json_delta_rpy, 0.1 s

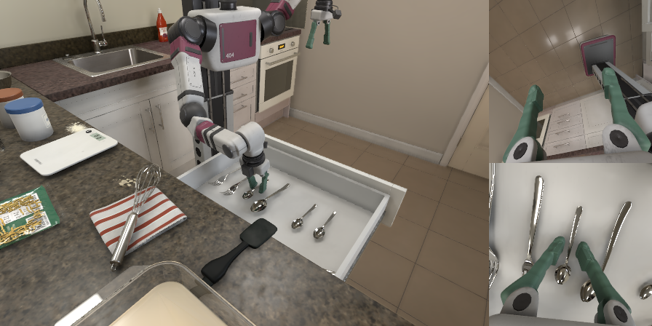R 481 -226 777, -3 20 -98, 99 17 1, 21. L 271 288 1122, 0 0 -100, 0 -100 0, 100. Camera 1004 -731 1368, -63 54 -57, 65 76 0

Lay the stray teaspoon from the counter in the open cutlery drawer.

{"right": {"position": {"x": 0.9, "y": 1.3, "z": 12.9}, "rotation": {"roll": 0.1, "pitch": -0.3, "yaw": 0.0}, "grip": 0.22}}
